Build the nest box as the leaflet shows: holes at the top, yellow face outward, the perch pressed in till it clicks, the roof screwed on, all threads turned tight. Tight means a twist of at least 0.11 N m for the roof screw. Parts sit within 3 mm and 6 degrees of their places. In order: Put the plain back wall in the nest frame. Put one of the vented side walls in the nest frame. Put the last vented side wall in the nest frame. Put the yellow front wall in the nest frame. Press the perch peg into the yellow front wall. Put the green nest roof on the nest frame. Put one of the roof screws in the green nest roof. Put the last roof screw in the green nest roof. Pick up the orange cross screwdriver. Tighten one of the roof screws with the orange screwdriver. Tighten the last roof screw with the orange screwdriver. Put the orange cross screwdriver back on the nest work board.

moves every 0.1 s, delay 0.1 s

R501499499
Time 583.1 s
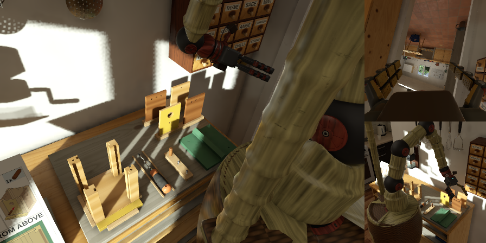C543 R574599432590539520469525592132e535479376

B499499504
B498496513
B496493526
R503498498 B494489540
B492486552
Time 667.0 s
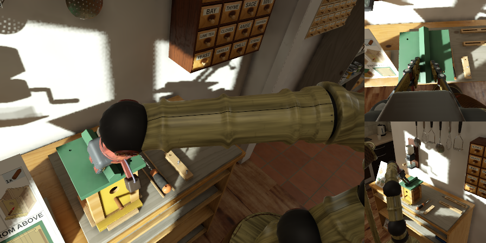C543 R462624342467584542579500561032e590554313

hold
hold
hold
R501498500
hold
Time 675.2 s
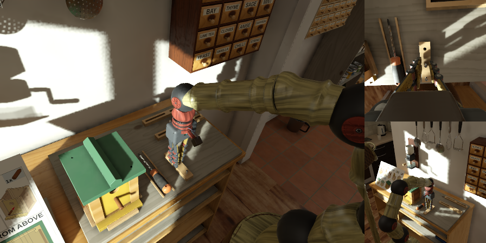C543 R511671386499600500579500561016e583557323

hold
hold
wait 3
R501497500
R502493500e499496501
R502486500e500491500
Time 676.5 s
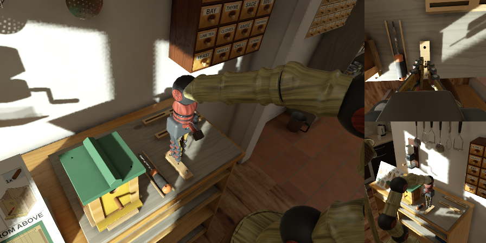C543 R511662386499600500579500561009e583551323

R501489500e498490501
R501489500e498491501
R501488500e499491501
R501489500e499491501
R501489500e499491501
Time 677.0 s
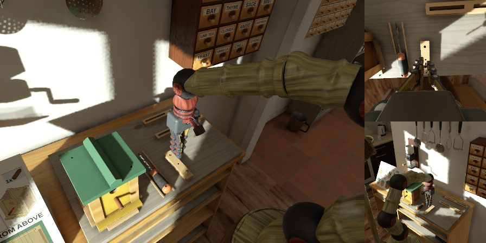C543 R511658386499600500579500561009e583547323

R502491500e498492502
R502490500e499492501
R501490500e498492501
R501490500e498492502
R501491500e498492502
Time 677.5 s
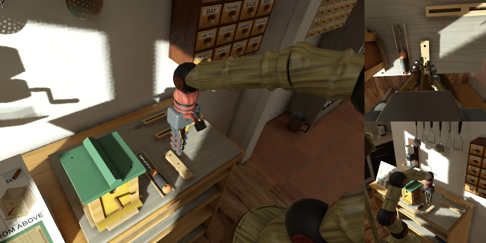C543 R511653386499600500579500561009e583541323

R501490500e498492501
R501490500e498492501
R501490500e498492502
R502490500e499492501
R502490500e499492501
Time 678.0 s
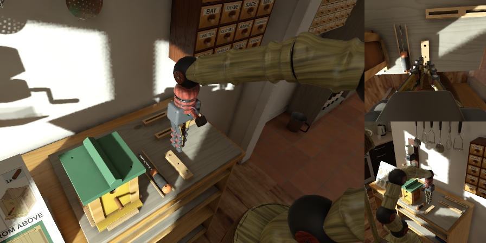C543 R511649386499600500579500561009e583537323

R501491500e498492502
R501490500e498492502
R501491500e498492502
R501490500e499492501
R501491500e498492502
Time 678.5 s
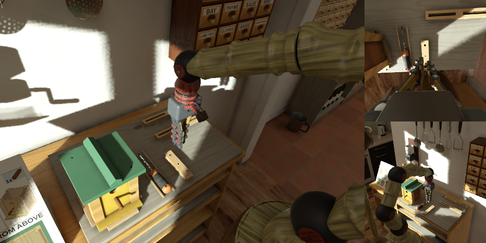C543 R511644386499600500579500561009e583533323

R501490500e498492501
R502490500e499492501
R502491500e499493501
R501492500e498493502
R501492500e498493502
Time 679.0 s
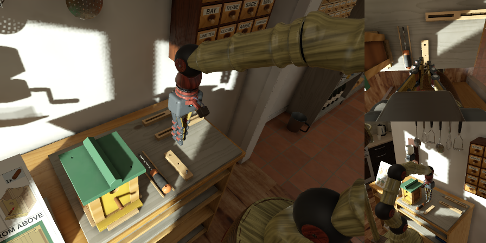C543 R511640386499600500579500561009e583529323

R501491500e498493501
R502491500e499493501
R501491500e499493501
R501492500e498493502
R501492500e498493502
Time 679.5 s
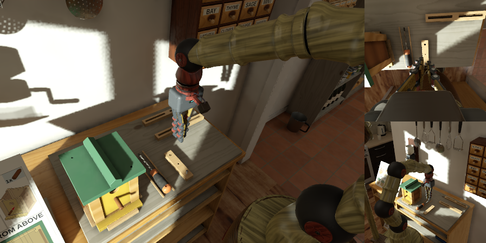C543 R511637386499600500579500561009e583525323

R501492500e498493502
R502493500e498494502
Re498495502
Re497496503
hold
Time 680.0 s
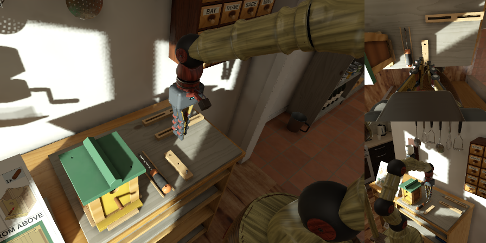C543 R511635386499600500579500561009e583522323

Re498499502
R501499499
hold
Re497495503
R495496498
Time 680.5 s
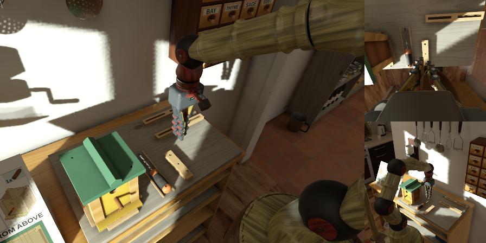C543 R511635386499600500579500561009e583521323

R485493495
R472490490
R461484486
R455480484
R454479483
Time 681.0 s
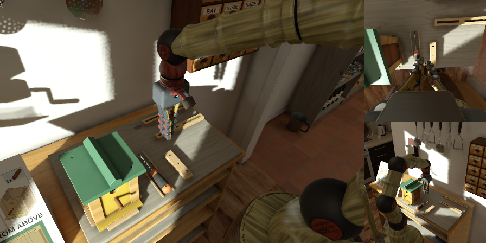C543 R495629380500600500579500561009e576520325

R454477483
R454477483
R454477484500499501500
R454478484
R453479484
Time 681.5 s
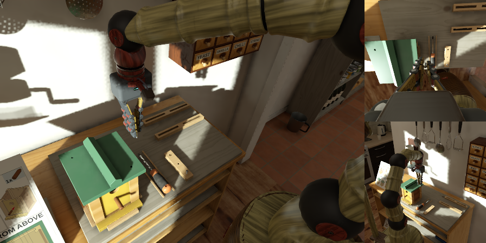C543 R471618370500600501579499562009e563521327

R453480484
R452483483
R452487482
R452494483
R454502484
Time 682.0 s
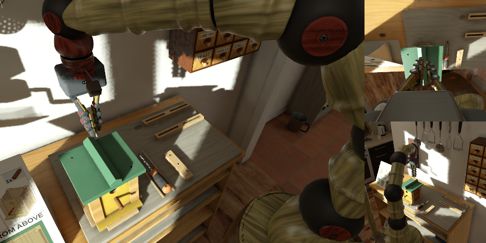C543 R445611360500600501579500562009e545526328

R462512487
R473520490
R487520495
R497515498
R502508500
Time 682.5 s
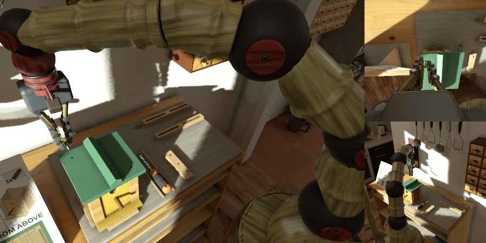C543 R433620355500600500579500562009e534532328

hold
R501499501500500500500
hold
hold
hold
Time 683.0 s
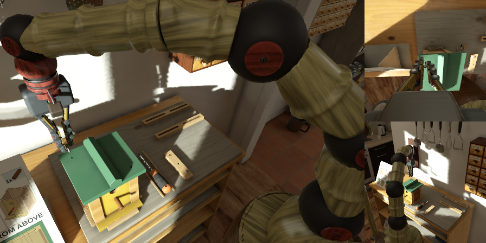C543 R432621355500600500579500562009e533533328

hold
hold
R502498500
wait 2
R504502498
R505506497
R505508497
R503506499
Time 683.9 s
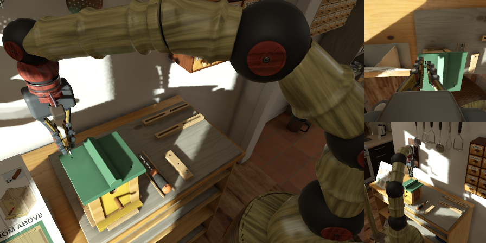C543 R434624355500600500579500562009e534533328

R502503500
R502500500
hold
hold
hold
R501501500
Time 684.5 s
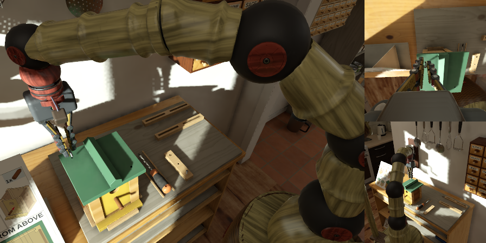C543 R434625354500600500579500562009e534533328

R501503500
R502505500
R502504500
R502504500
R501503500
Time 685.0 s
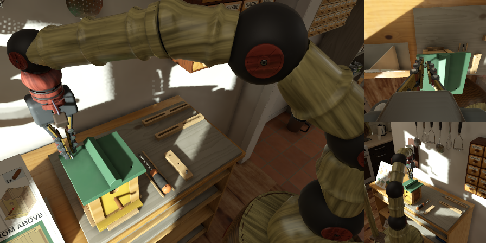C543 R434627354500600500579500562009e534533328

R501503500
R501503500
R501503500
R502502500
R502502500
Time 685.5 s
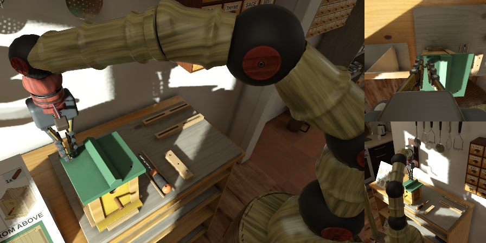C543 R433630355500600500579500562009e533534328

R501497499
hold
hold
R501497499
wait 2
R502497499500523500500
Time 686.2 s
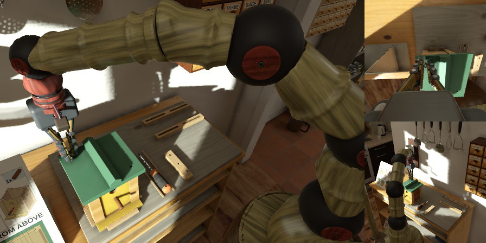C543 R434630355500600500579500562009e533534328

R503497500500547500500
R505497500500559501500
R505497500500561501500
R505497499500561500500
R505498498500561500500
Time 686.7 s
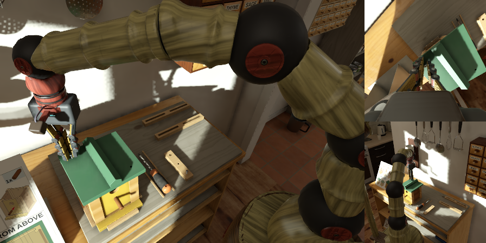C543 R435630355500600500600500493009e534533328

R505497497501560500500
R504498497501560500500
R504498496500560500500
R504498496500556500500
R503498497500536500500
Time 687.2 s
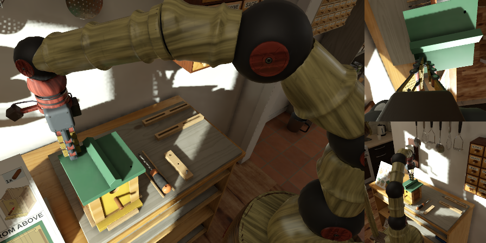C543 R436630354500600500532500405009e535532328

R503498498500515500500
hold
hold
R502498500500500500500
hold
hold
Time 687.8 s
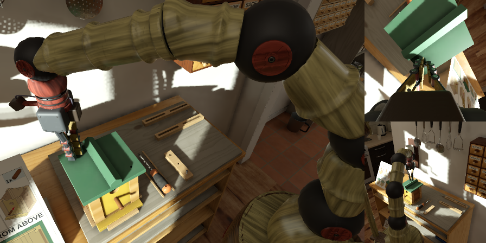C543 R436630354499600501509501400009e535532327

hold
R502498499500499500510
R503497499
R503497498499499500500
hold
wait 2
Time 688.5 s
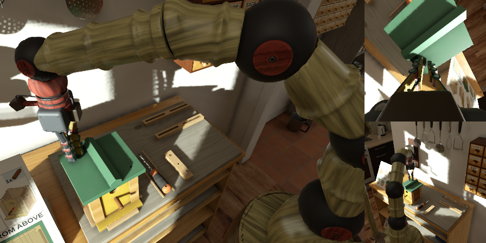C543 R436630353499600500510500400016e536532327

hold
hold
hold
R502486501500499500503
R504475501500498500500
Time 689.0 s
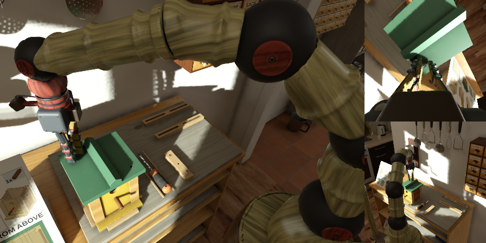C543 R436630353500600500510500401019e535532327

R514466503501494502500
R528468506503488504500
R541474510506480509500
R549486512508475511500
R551498512511472512500
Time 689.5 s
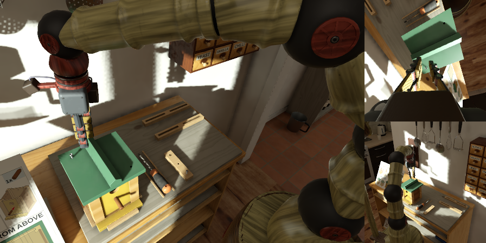C543 R448616357490599505531508405022e550523325

R548506512513470512500
R546512511515468510500
R546514511516467507500
R548517512517464503500
R550520512517462498500
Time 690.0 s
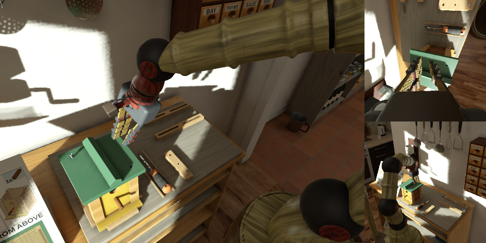C543 R475622364464592516575539447022e589518315

R551522512515461492500
R550523511512461487500
R546525511507463483500
R543526510503466481500
R541528509500469480500
